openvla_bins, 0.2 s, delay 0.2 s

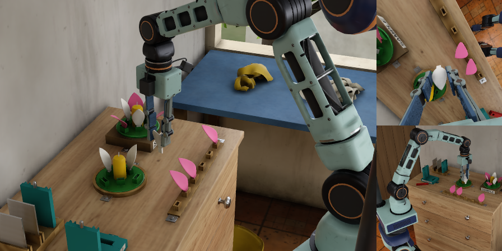R -73 23 1430, -2 87 49, 77 32 -55, 33. Base. Camera 853, 0 -87 -50

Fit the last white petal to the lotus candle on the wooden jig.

105 138 117 127 80 99 61 128 128 128
